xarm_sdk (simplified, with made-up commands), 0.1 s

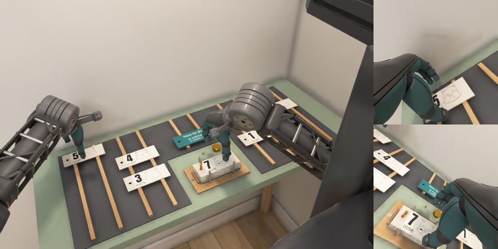R 520 -30 911, 3 -1 -100, 99 13 2, 67, tips 15 5 124, 24 87 125, 6 88 125, -10 40 66. L 704 321 872, 2 0 -100, -99 -12 -2, 61, tips 15 -9 124, 24 -84 126, 6 -85 125, -10 -40 66. Base. Camera -22 193 1469, 75 -20 -63, -31 -95 -6
right.set_servo_cartesian([520.0, -29.9, 910.9, 178.6, 0.6, 97.6])
right.set_gripper_position(595)
right.move_thumb(14.7, 5.4, 124.5)
right.move_index(23.7, 87.2, 125.1)
right.move_middle(6.1, 88.0, 125.3)
right.move_ring(-9.8, 39.9, 65.6)
left.set_servo_cartesian([704.2, 320.9, 871.9, -178.6, 0.0, -82.9])
left.set_gripper_position(541)
left.move_thumb(14.7, -8.6, 124.4)
left.move_index(24.1, -84.5, 125.8)
left.move_middle(6.4, -84.9, 124.9)
left.move_ring(-9.7, -40.0, 65.5)
base.move(0.0, 0.0, 0.0)

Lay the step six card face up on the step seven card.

right.set_servo_cartesian([546.9, -55.7, 908.2, 178.4, 0.7, 97.6])
right.set_gripper_position(572)
right.move_thumb(14.7, 6.7, 124.5)
right.move_index(23.7, 86.0, 125.1)
right.move_middle(6.1, 86.6, 125.3)
right.move_ring(-9.8, 40.3, 65.2)
left.set_servo_cartesian([704.5, 320.3, 871.9, -178.6, 0.0, -82.9])
left.set_gripper_position(545)
left.move_thumb(14.8, -8.4, 124.5)
left.move_index(24.1, -84.3, 125.8)
left.move_middle(6.3, -85.2, 125.0)
left.move_ring(-9.7, -39.9, 65.6)
